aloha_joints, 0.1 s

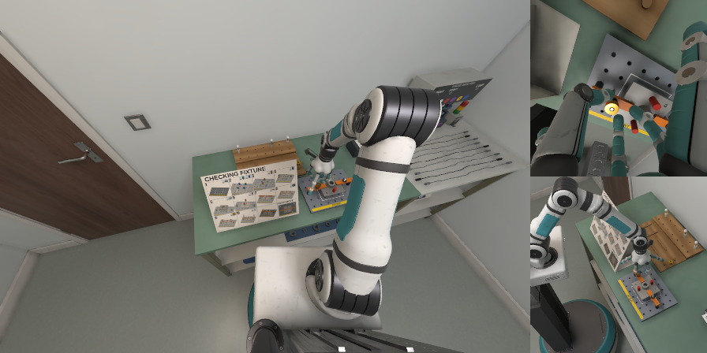R joints 9 32 111 -1 38 93, 547 -84 119, -1 -1 -100, -20 -98 1, 35, tips 0 -25 146, 112 -36 130, 15 20 147, -15 21 147, -112 -37 129. Torso joints 774. Base. Camera 14 187 861, 59 0 -81, 0 -100 0
[0.166, 0.560, 1.933, -0.017, 0.658, 1.616, 0.22, 0.000, -0.025, 0.146, 0.112, -0.036, 0.130, 0.015, 0.020, 0.147, -0.015, 0.021, 0.147, -0.112, -0.037, 0.129, 0.774, 0.000, 0.000, 0.000]

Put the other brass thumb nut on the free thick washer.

[0.136, 0.634, 1.794, -0.015, 0.725, 1.643, 0.22, 0.000, -0.025, 0.146, 0.112, -0.036, 0.129, 0.015, 0.020, 0.147, -0.015, 0.020, 0.147, -0.113, -0.036, 0.129, 0.774, 0.000, 0.000, 0.000]
